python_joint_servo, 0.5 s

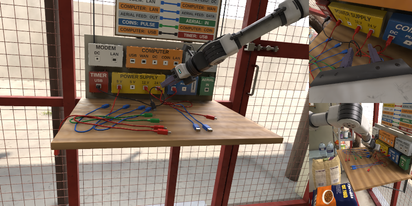R joints 87 105 -121 115 14 -16 -92, 755 -255 104, 80 5 -59, 6 -100 1, 44. Torso joints 684. Base. Camera 254 361 231, 65 -71 -26, -72 -69 7
arm.servo_j([1.520, 1.827, -2.116, 2.006, 0.250, -0.287, -1.604])
arm.gripper.move(0.044)
torso.move(0.684)
base.move(0.000, 0.000, 0.000)

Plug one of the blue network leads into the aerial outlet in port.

arm.servo_j([1.529, 1.799, -2.195, 1.685, -0.035, 0.741, -1.904])
torso.move(0.682)
